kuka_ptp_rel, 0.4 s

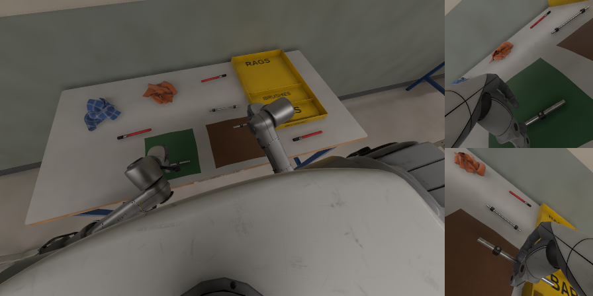R joints -4 12 -12 135 -1 -93 19, 461 -278 882, 0 0 -100, 100 -7 0, 0, tips 18 42 122, 19 61 123, 7 49 68, -11 46 60. L joints 9 37 -61 135 -9 -90 67, 407 136 843, 0 0 -100, -100 5 0, 17, tips 16 -28 122, 18 -74 123, 7 -47 80, -11 -43 71. Torso joints 786. Base. Camera 112 -19 1463, 41 -14 -90, -31 -95 0

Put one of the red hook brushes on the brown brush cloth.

R: PTP_REL {A1 1.41, A2 0.48, A3 -12.61, A4 -0.28, A5 -8.23, A6 -1.94, A7 9.84}
L: PTP_REL {A1 2.12, A2 3.47, A3 5.16, A4 0.06, A5 6.61, A6 1.78, A7 -1.05}
L: GRIP(16.5)
